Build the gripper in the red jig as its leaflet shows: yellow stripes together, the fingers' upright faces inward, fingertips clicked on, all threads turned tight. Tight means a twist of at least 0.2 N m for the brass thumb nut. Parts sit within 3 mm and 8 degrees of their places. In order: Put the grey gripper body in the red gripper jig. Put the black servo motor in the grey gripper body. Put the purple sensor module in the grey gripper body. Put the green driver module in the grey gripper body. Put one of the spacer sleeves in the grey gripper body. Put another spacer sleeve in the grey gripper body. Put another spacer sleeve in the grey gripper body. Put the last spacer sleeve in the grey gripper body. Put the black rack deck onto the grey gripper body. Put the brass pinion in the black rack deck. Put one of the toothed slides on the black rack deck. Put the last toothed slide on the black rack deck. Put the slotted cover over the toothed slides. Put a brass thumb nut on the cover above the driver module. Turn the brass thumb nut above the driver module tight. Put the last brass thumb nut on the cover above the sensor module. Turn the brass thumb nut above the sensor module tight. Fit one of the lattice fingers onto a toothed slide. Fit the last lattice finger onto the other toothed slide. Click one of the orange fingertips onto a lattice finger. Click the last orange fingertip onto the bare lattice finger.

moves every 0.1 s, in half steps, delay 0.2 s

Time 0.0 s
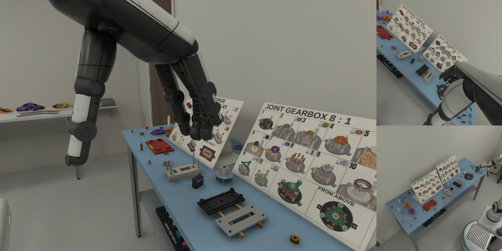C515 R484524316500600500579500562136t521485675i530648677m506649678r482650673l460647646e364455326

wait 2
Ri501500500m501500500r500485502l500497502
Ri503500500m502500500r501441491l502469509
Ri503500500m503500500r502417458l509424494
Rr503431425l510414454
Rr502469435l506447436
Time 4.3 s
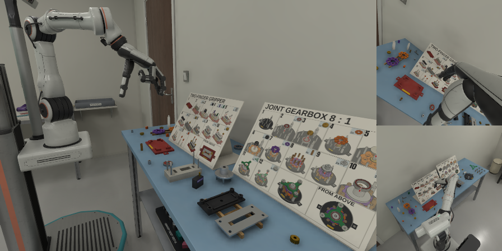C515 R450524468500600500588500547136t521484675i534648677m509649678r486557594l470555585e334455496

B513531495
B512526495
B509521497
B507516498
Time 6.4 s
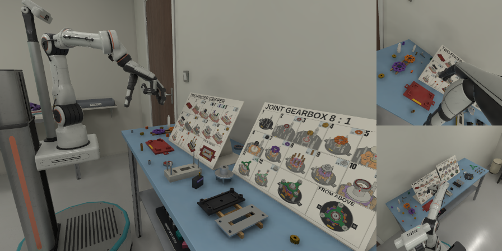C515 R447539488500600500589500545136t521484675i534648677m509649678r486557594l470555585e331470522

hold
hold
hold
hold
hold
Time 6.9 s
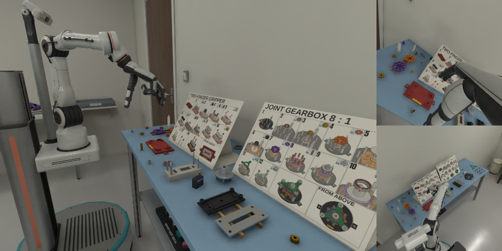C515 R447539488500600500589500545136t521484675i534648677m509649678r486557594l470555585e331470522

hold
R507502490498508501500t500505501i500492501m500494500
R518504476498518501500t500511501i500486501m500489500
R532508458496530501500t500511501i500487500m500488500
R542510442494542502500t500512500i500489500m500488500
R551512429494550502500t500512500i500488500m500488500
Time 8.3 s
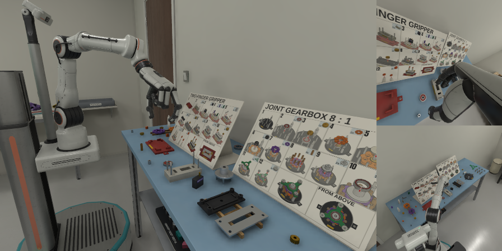C515 R473548452490599495592507461070t522521677i534612678m509614678r486557594l470555585e353473510

R549556430487552499500t500510499i499495499m500495499r500501497l501501497
R549562432489552499500t500501500i500499500m500499500r500501500l500500499
R546566435490548501500i500501500l500500501
R538566445490540501500
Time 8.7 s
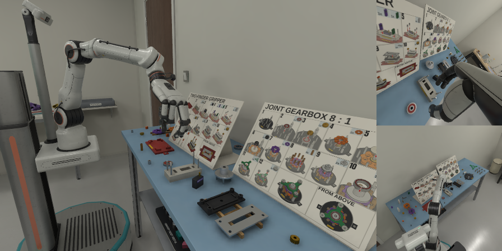C515 R486561434487599494566504425059t522527676i533607678m509608677r486557592l470556583e374481502

R530560458492534500500m500501500
R518548474494522500500
R509536487494510500500
R501520496
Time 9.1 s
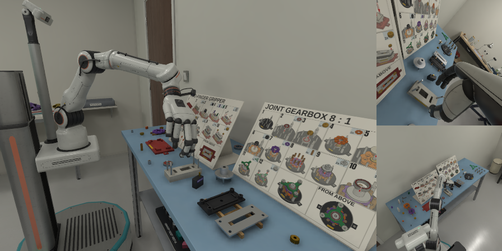C515 R492573425485599494546502411065t522524677i534610678m509609678r486558594l470555585e387490497

R498506501498500501500
hold
R498498501
hold
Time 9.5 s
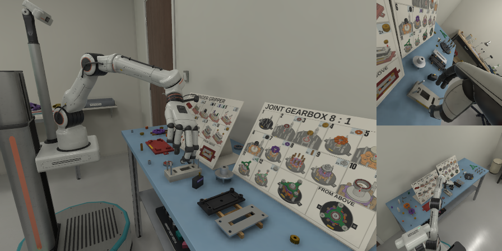C515 R493577424484598492544500410065t521523677i534610678m509610678r486558594l470555585e390493496

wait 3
R496496501
hold
R496496501
hold
hold
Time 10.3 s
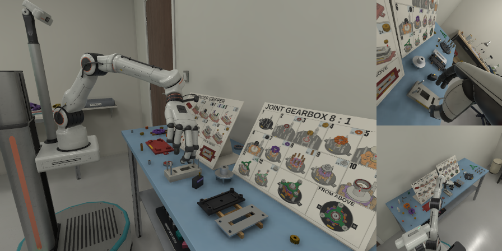C515 R493577424484598492544500410065t521523677i534610678m509610678r486558594l470555585e390493496

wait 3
R504514505
R506534507
R504556507
R501560504501500498500
R499550502
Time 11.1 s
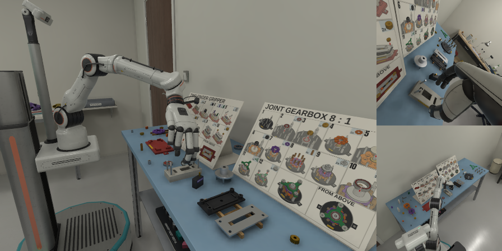C515 R494581425484598492544500410065t521523677i534610678m509610678r486558594l470555585e391494496

R498532501
R498514501
R498504501
hold
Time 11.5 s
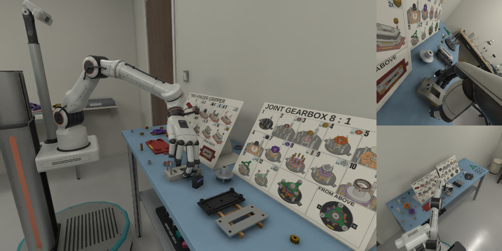C515 R494592425485599493544500410065t521523677i534610678m509610678r486558594l470555585e393496495

Rt500503500i500497500m500497500
Rt500505500i500495500m500495500
Rt500505500m500495500
Rt500504500i500495500m501500500
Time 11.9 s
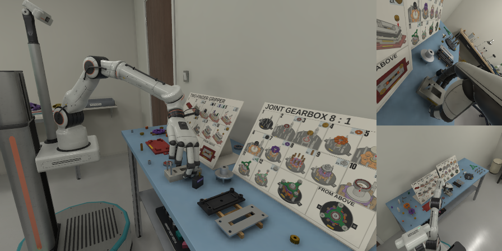C515 R494592425485599493544500410060t522526677i534607678m509607678r486558594l470555585e393496495

Rt500504500i500496500m500502500
Rt500504499i500498499m500497499l500500499
Rt501513498i499494499m499492498r500500496l500500497
Rt501522495i499489498m500488497l501500496
Rt502524495i499488498m500489497r500500496l501501496
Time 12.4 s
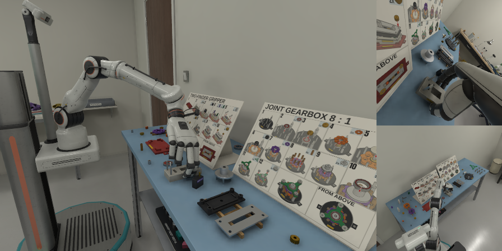C515 R494592425485599493544500410055t522529677i534605678m509605678r486558593l470556584e393496495

Rt502524495i499487498m500488497r499500496l501501496
Rr499500496l501501496
Rr500501496
Rr500501496l500501497
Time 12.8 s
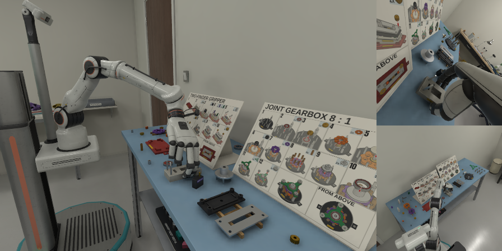C515 R494593425485599493544500410052t522530676i534603678m509604677r486557587l470557578e393496495

R498494501t501522495i499489498m499489497r500501496l500501497
R496482501t501521496i499490498m499490498r500501496l500501497
R497464503l500501497
R496450507500496500500t501520496r499502498l500501498
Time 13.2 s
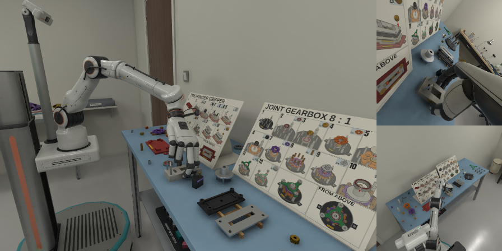C515 R494592425485599493544500410052t522530676i534603678m509604677r486558583l469558575e393496495

R492444517500490500500r499502498
R481436537500476500500t501519496i499491498m500491497l500501499
R471430558502464499500r500501499
R461428576502454501500t501518497m500491498
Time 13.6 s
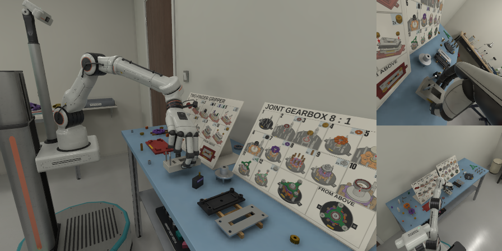C515 R493582428485599492549500413052t522530676i534603678m509604678r486560580l469559573e390493497

R458432585502448501500
R457440591504446501500t501519496
R458448593505444503500
R458462593505444503500
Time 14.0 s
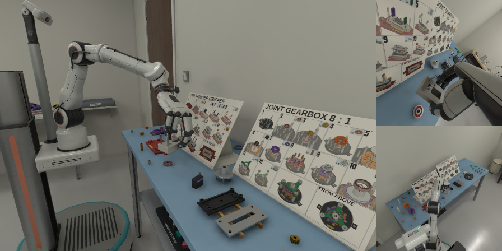C515 R485568444488599488576501436053t522529677i534603678m509604678r486561579l469560572e373480505

R457476598505444503500
R457498596505444503500
R457518598504444501500
R457532598504444499500
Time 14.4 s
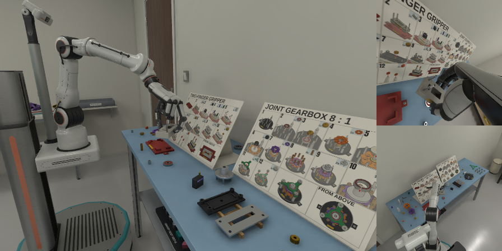C515 R477561464492598484596503473052t522530676i534603678m509604678r486561579l469560572e355473512

R455540596504446499500
R455548592504448499500
R460554586503450497500
R465556574503456497500t501518497
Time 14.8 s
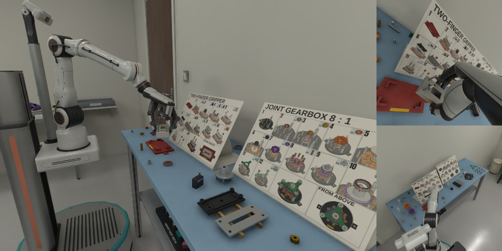C515 R467569484500598482599502514052t522530676i534603678m509604678r486561579l469560572e343471517

R472554556506466498500
R484546532506480500500
R492538515504492501500
R497522505
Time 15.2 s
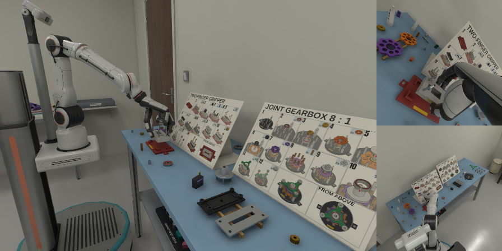C515 R461580498507598483591501542053t522529677i534603678m509604678r486561579l469560572e339470518

Rt501518497i499492499
R500498500t501517497
hold
hold
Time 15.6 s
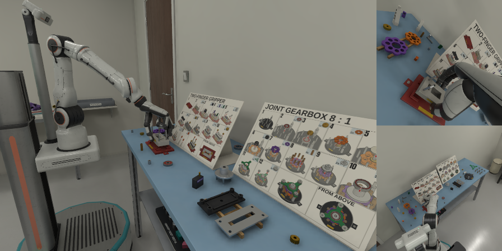C515 R460585500507599485590500544053t522529677i534603678m509604678r486561579l469560572e341471517

hold
Rt501516497m500492497
R500500500t501515497
Ri499493499
Rt501516497i499492499
Rt501518497
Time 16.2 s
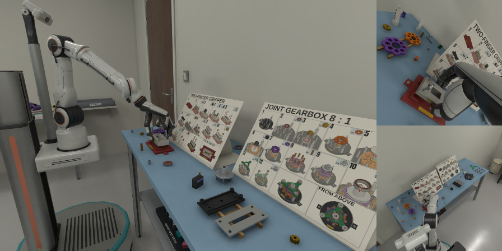C515 R460585500507599485590500544053t522529677i534603678m509604678r486561579l469560572e342471517

Rm499491498
hold
Rm500492498
Rt501516497
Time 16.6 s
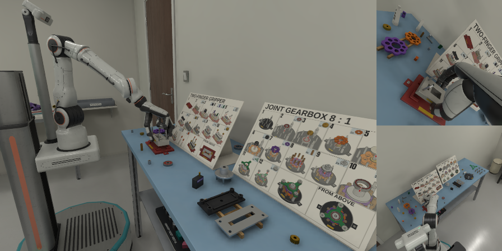C515 R461585500507599485590500544053t522530677i534603678m509604678r486561579l469560572e342471517

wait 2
R498498499t501515497
R497498497
R497498497500498500500
R495500495
R495502495
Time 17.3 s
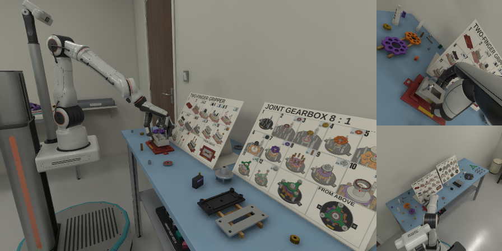C515 R460585499507599485590500544053t522529677i534603678m509604678r486561579l469560572e342471517

R495502497
R498502499
R498502499
R498504501
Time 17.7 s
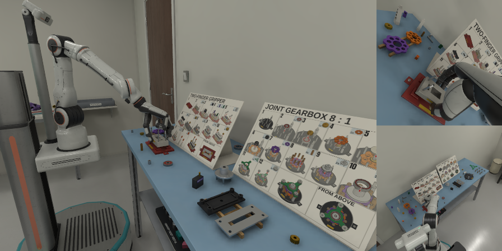C515 R460586498507599485590500545053t522529677i534603678m509604678r486561579l469560572e342471517

hold
R500502500
R500502500
R500504500
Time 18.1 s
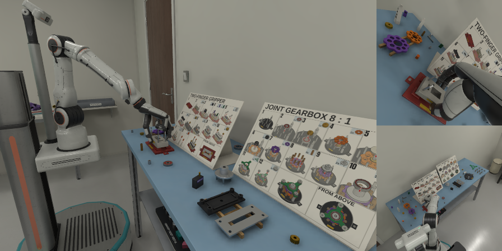C515 R459587498507599485590500544053t522529677i534603678m509604678r486561579l469560572e342471517

R498504501
R498504501
R498504501
R498506501
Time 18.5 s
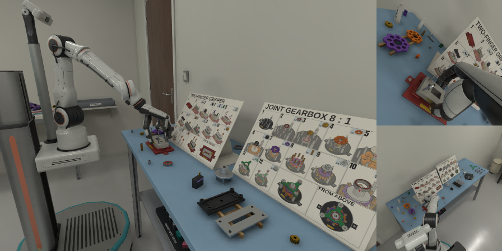C515 R460588498507599485590500545053t522529676i534603678m509604678r486561579l469560572e343471517

R498506501t501516497i499492498
R498504501
R498502501
Rt501518497i499491499m499491498
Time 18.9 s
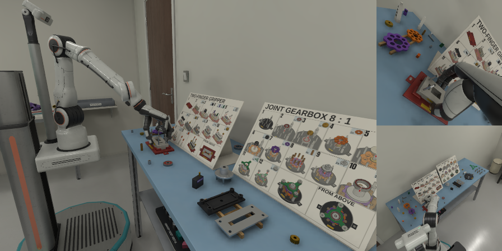C515 R460589498507599485590500544053t522530676i534604678m509604678r486561579l469560572e344471517

R498502501t501519496i499490498m499490497
hold
R499500498
hold
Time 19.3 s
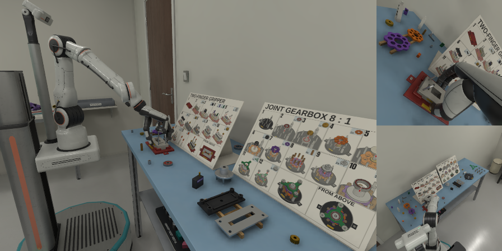C515 R459590498507599485590500545053t522530676i533604678m509604678r486561579l469560572e344471517

hold
Rt501510499i500495499m500495499
Rt500499500i500499500m500499500
Ri500501500m500501500
Rt500499500i500502500m500501500
Rt500498500i500502500m500502500
R498500501t500497500i500502500m500502500
Rt500495500i500504500m500505500r500500504l501498504
Rr500498505l500498504
Rm500502500r500497510l501497508
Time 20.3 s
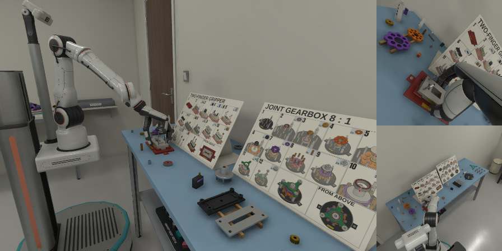C515 R459590498507599485590500545060t522526677i534607678m509607678r486561579l469560572e344471516

Rl500499505
Rr500500505l500500504
Rr500500503l501500502
Rr500500503l501500502
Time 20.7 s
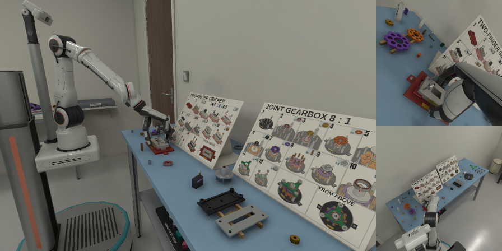C515 R459590498507599485590500545066t522523677i534610678m509610678r486558590l469557580e344471516

Rl501500502
Rr500499502l500500502
R500492500
R500480500l500499501
R498462501l501499501
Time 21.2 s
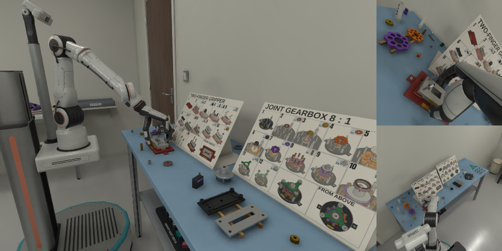C515 R459590498507599485590501545066t522522677i534610678m509610678r486557593l469557583e344471517

R498444501
R498440501
R499448498
R499464498
